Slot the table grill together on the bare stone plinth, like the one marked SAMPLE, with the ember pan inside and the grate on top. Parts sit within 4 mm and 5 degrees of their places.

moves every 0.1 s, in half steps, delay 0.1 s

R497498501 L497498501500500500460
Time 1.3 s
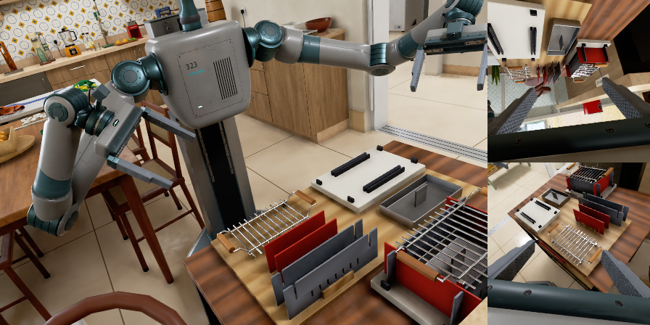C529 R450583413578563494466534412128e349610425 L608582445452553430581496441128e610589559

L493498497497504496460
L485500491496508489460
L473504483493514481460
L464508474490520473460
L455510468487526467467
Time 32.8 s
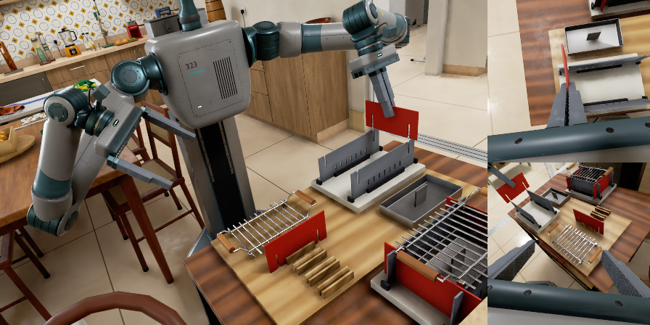C529 R450584413577563494466534412128e349610425 L583601459519593468415500448002e615565546

L499526502
L499534502
L499542502
L498550504
L499552502
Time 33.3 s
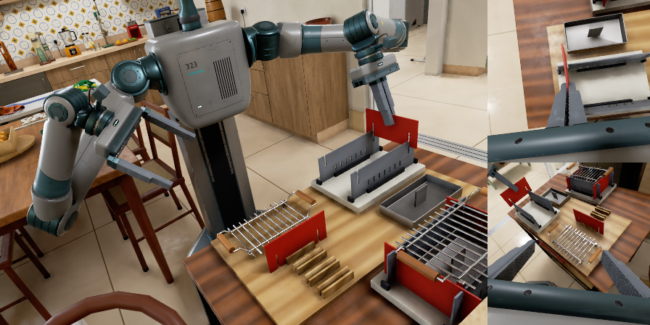C529 R450584413577563494466534412128e349610425 L583609459519593468414500448002e615569548

L498554504
L497554501
L499550502
L499544502
L499532502
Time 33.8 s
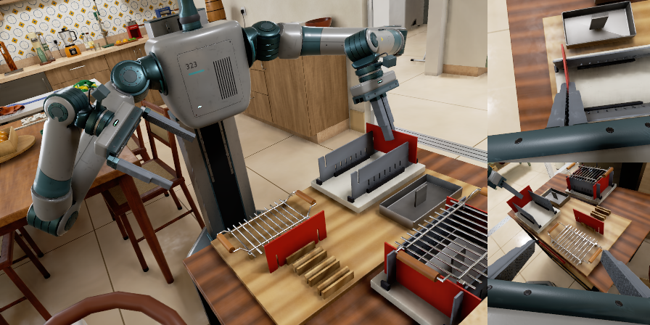C529 R450584413577563494466534412128e349610425 L583619459519593468414500448002e614573550

L498520504
L496510503
hold
hold
L499502502500500500500
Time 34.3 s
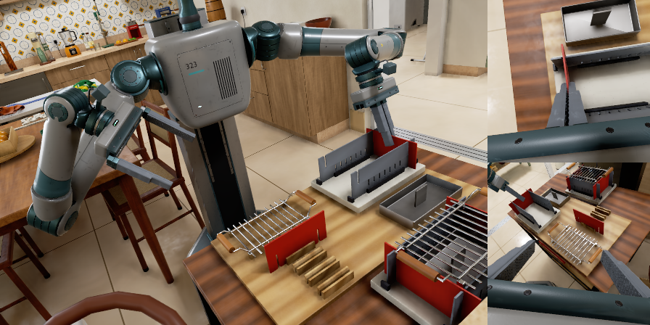C529 R449584413578563494466534412128e349610425 L583623459519593469414500448002e614575551

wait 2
L499502502500500500521
L499500502
hold
L499490502
L499474502e503484493
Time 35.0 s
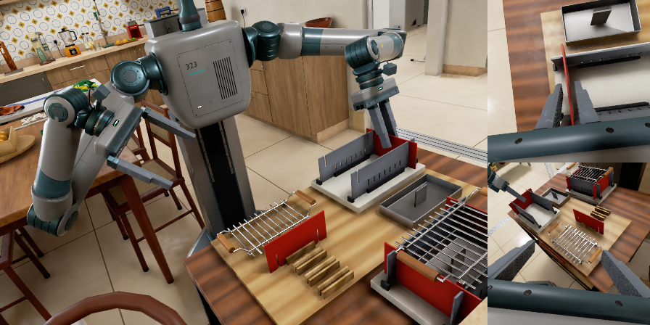C529 R450584413577563494466534412128e349610425 L583623459519593469414500448023e614575551

L497452501
L493428497500504500500
L485414489500508500500
L470418475500516500500
L453434458500524500500
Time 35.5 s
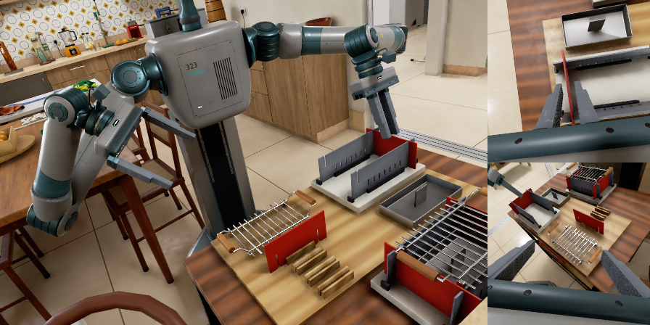C529 R450583413577563494466534412128e349610425 L582612458518593468413500450023e615570547

L436460439500534500500
L419482427500542500500
L410494418500548500500
L407500417500550500500
L405502416500552500500
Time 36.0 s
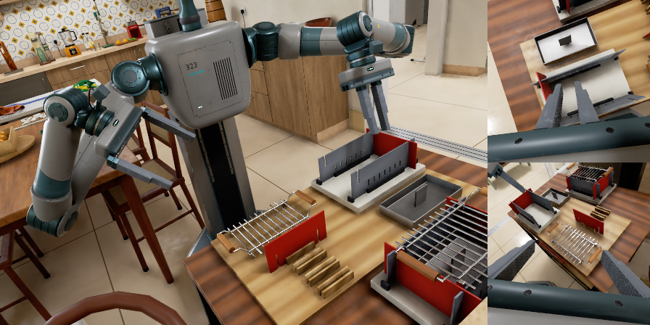C529 R450584413577563494466534412128e349610425 L570605446511593465404500471023e613570532

L406502414500552500500
L405502416500552500500
L407502417498550499500e459504404
L407502417498550499500
L407502417498550499500
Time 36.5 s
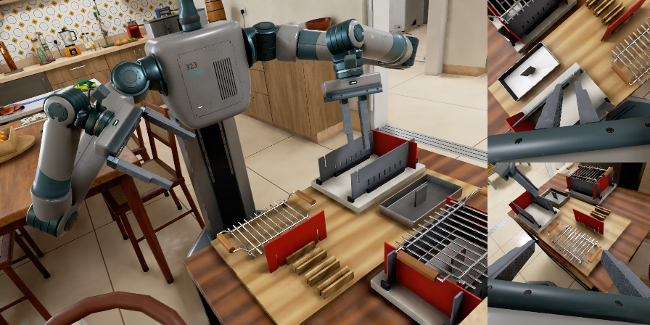C529 R449584413577563494466534412128e349610425 L549606427497594465400500510023e604573507

L407502417499552502500
L406502418499552502500
L406502418499552502500
L407502419498550499500
L407502419498550499500
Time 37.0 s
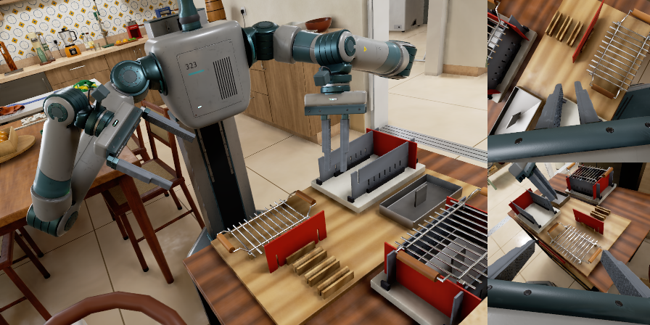C529 R449584413577563494466534412128e349610425 L532607412485594468409500541023e595573492

L407502419498550499500
L410508423497550501500
L413514426497550501500
L422526435499548502500
L436536444498544499500
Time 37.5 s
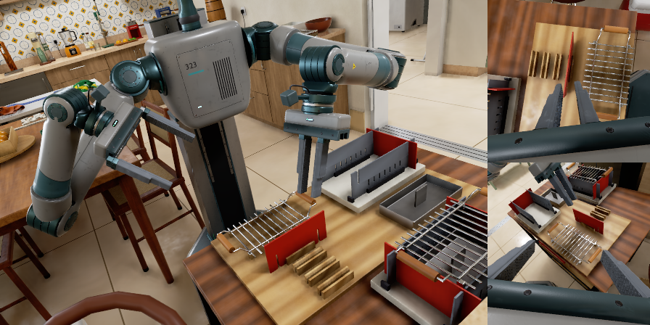C529 R449584413577563494466534412128e349610425 L512609394474594476431500573023e578572472

L452538460498534499500
L468534474498524499500
L482522487497514501500
hold
hold
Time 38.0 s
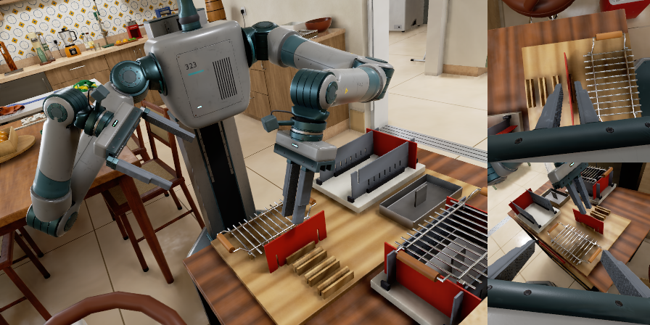C529 R449584413578563494466534412128e349610425 L504616387470594482448500585023e570575467

hold
L502498501500500500500
hold
hold
hold
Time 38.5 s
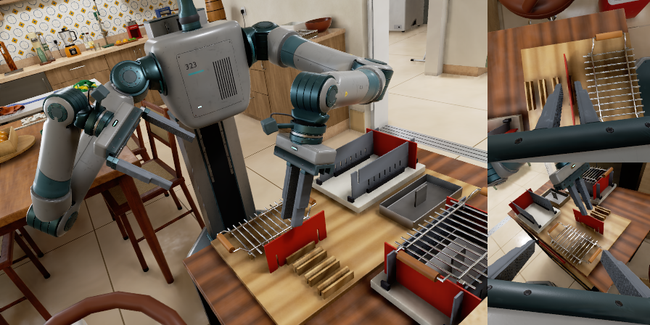C529 R449584413578563494466534412128e349610425 L503616386470593482448500586023e570575467

L501512503
L501528503
L503548504
L503556504
L503554504
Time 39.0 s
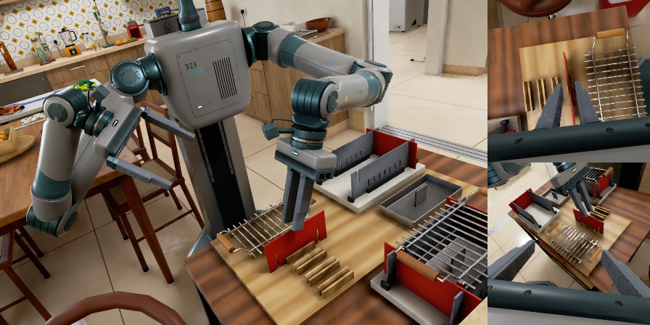C529 R449584413578563494466534412128e349610425 L504621386470594482448500586023e570578468

L503544504
hold
L501512503
hold
L501500503500500500476
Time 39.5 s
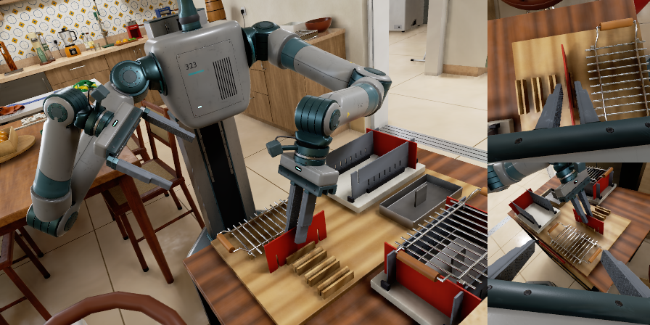C529 R449584413578563494466534412128e349610425 L504628386470594482448500586023e570582469

hold
hold
hold
L501494503
L501482503e501484494
